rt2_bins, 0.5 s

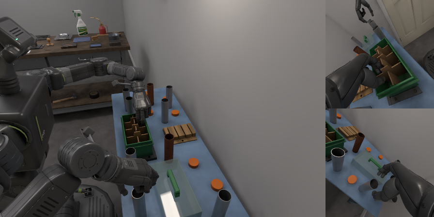R 407 -346 171, 0 0 -100, 98 17 0, 51, tips 15 13 124, 24 80 126, 6 80 125, -10 41 66, -22 39 59. L 474 49 91, -1 -8 -100, -3 100 -8, 15, tips 15 -32 125, 24 -62 126, 6 -62 126, -10 -40 66, -22 -39 60. Base. Camera 398 -667 659, 21 79 -57, 97 -26 0

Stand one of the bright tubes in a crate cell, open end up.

0 128 128 128 128 128 128 117 128 128 128 128 128 128 128 128 128 128 128 128 128 128 128 161 144 164 132 128 188 118 128 143 128 128 114 128 128 113 128 128 128 128 128 128 128 128 128 128
